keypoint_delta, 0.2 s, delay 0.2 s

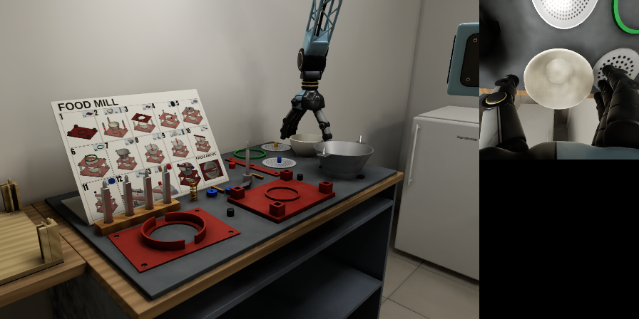R 252 310 1307, 0 100 0, -70 0 72, 152, tips 0 -90 176, 30 87 178, 0 87 178, -30 88 178. Base. Camera 393, 0 29 96, 100 0 0

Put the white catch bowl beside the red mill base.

R500511499500501500500500500t500500500i500501500m500501500r500501500 B500500500
